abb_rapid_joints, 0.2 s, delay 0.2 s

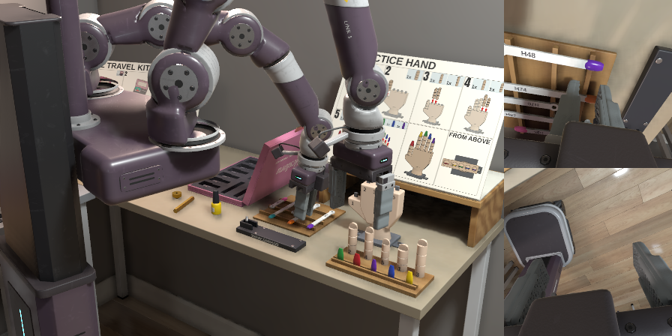R joints 41 17 29 118 0 17 -41, 284 -384 1012, 0 0 -100, 0 -100 0, 94. L joints -32 77 8 62 -9 39 -36, 466 -42 828, -4 14 -99, -97 -26 1, 20. Torso joints 825. Base. Camera -478 -1083 1494, 56 74 -37, 80 -61 -1
T_ROB_R: MoveAbsJ [41.2,16.9,29.0,117.5,0.1,16.5,-41.3], vmax, fine, tool0;
T_ROB_R: g_MoveTo 94.0;
T_ROB_L: MoveAbsJ [-32.1,77.1,8.5,62.4,-8.6,38.6,-35.8], vmax, fine, tool0;
T_ROB_L: g_MoveTo 20.0;
Set_torso [825.4];
Set_base [0.0,0.0,0.0];

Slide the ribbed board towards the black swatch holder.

T_ROB_R: MoveAbsJ [41.2,17.0,28.9,117.4,0.0,16.6,-41.2], vmax, fine, tool0;
T_ROB_L: MoveAbsJ [-32.1,77.9,8.5,61.8,-8.9,38.1,-35.5], vmax, fine, tool0;
